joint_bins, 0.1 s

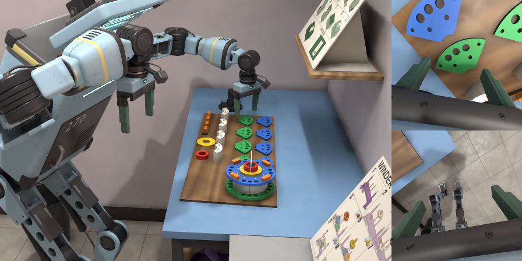R joints 152 42 -90 113 -60 100 -107, 411 -175 313, 0 0 -100, 0 -100 0, 110. L joints 110 83 -88 85 89 -83 -25, 442 600 52, -2 1 -100, -46 -89 0, 84. Torso joints 365. Base. Camera 1046 -1215 841, -38 83 -42, 91 41 0

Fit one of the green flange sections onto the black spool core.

128 128 128 128 128 128 128 255 127 127 127 127 128 130 128 194 128 128 128 128
